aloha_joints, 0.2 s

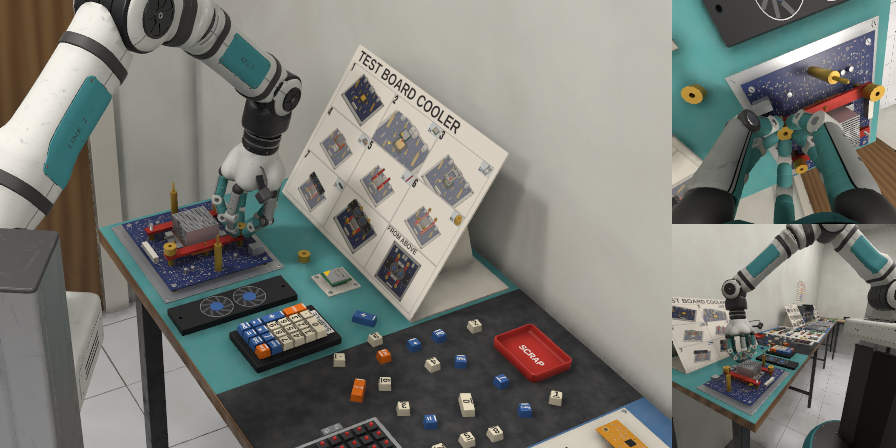R joints 29 45 87 10 56 -84, 575 -243 52, -5 20 -98, 66 74 12, 15, tips 0 -15 146, 16 -4 147, 11 13 148, -8 13 146, -14 -3 145. Torso joints 708. Base. Camera -953 -409 1085, 83 1 -56, 3 -100 4
[0.508, 0.792, 1.526, 0.183, 0.973, -1.470, 0.10, 0.000, -0.015, 0.146, 0.016, -0.004, 0.147, 0.011, 0.013, 0.148, -0.008, 0.013, 0.146, -0.014, -0.003, 0.145, 0.708, 0.000, 0.000, 0.000]

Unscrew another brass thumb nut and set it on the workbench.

[0.511, 0.790, 1.530, 0.187, 0.975, -1.940, 0.00, 0.000, -0.002, 0.139, -0.005, -0.001, 0.134, -0.001, -0.006, 0.134, 0.000, -0.002, 0.137, 0.001, 0.001, 0.137, 0.708, 0.000, 0.000, 0.000]
